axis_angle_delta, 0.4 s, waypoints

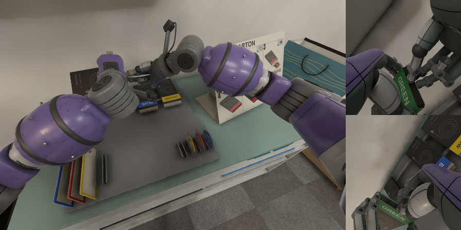R 589 -11 226, 21 97 -14, 59 -24 -77, 0, tips 15 41 124, 24 55 125, 6 56 125, -10 41 62. L 595 24 222, 63 18 -76, -78 9 -62, 80, tips 15 1 124, 24 -95 126, 6 -95 125, -10 -44 56. Base. Head -19 49. Camera 167 -25 488, 62 -21 -76, -32 -95 0

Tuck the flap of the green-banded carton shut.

right position: 0.0 0.0 0.0; rotation: -0.75 0.14 -0.64 2.3; thumb: 0.0 0.2 0.0; index: -0.1 -0.3 -0.1; middle: 0.0 -0.3 -0.1; ring: 0.0 -0.1 0.0
left position: 0.0 0.0 -0.1; rotation: -0.25 -0.28 -0.93 0.6; gripper: 6.5; thumb: 0.3 -3.1 -0.1; index: -0.1 1.7 0.1; middle: 0.0 1.3 -0.1; ring: 0.0 0.0 0.0
base: 0.1 0.0 0.0
head: 0.0 -0.5
